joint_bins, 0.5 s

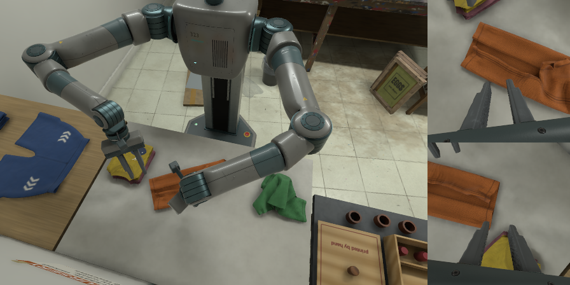R joints 93 44 -96 115 -103 70 37, 620 -159 102, 28 19 -94, 60 -80 2, 37. L joints 91 23 -96 78 -70 74 -66, 664 34 92, -15 -32 -94, -89 46 -2, 30. Torso joints 648. Base. Camera 878 220 875, -50 -15 -85, -25 97 -2

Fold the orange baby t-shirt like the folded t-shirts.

128 115 120 131 122 129 161 73 126 81 125 65 133 155 55 68 128 128 128 128
